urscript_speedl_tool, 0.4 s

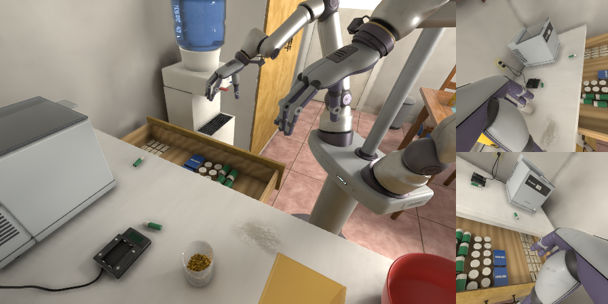R -4 371 860, -12 99 -5, -89 -13 -43, 106, tips 16 -12 136, 28 115 137, 5 116 138, -18 116 134. L 177 215 399, 0 100 0, 97 0 25, 106, tips 17 12 136, 28 -115 137, 5 -116 138, -18 -116 134. Camera 700, 2 61 79, 100 -3 0

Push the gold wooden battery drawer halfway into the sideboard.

speedl(in_tool([0.001, -0.104, 0.190, -0.24, 0.13, -0.53]), a=5) # right
rq_move(0) # right
set_thumb([0.000, 0.000, 0.000]) # right
set_index([0.000, 0.000, 0.000]) # right
set_middle([0.000, 0.000, 0.000]) # right
set_ring([0.000, 0.000, 0.000]) # right
speedl(in_tool([0.000, 0.000, 0.000, 0.00, 0.00, 0.00]), a=5) # left
rq_move(0) # left
set_thumb([0.000, 0.000, 0.000]) # left
set_index([0.000, 0.000, 0.000]) # left
set_middle([0.000, 0.000, 0.000]) # left
set_ring([0.000, 0.000, 0.000]) # left
